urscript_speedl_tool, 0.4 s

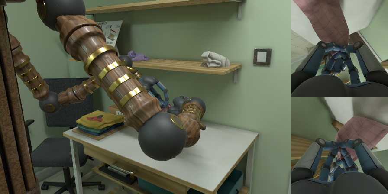R 135 419 1153, -15 39 91, -99 -6 -13, 6, tips 0 -13 174, 13 -1 174, 1 13 174, -11 -4 173. L 73 384 1163, 65 75 -14, 14 7 99, 4, tips 0 13 174, 11 4 172, -2 -11 172, -15 1 175. Base. Camera 617, -1 28 96, 100 4 0

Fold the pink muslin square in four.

speedl(in_tool([-0.054, 0.013, -0.005, 0.08, 0.06, -0.10]), a=5) # right
rq_move(255) # right
set_thumb([0.000, 0.002, -0.001]) # right
set_index([0.000, 0.000, 0.000]) # right
set_middle([0.000, 0.000, 0.000]) # right
set_ring([0.000, 0.000, 0.000]) # right
speedl(in_tool([-0.004, 0.022, -0.045, -0.14, -0.01, 0.44]), a=5) # left
rq_move(255) # left
set_thumb([0.000, 0.000, 0.000]) # left
set_index([0.000, 0.000, 0.000]) # left
set_middle([0.000, 0.000, 0.000]) # left
set_ring([0.000, 0.000, 0.000]) # left
set_base([0.000, 0.000, 0.000])
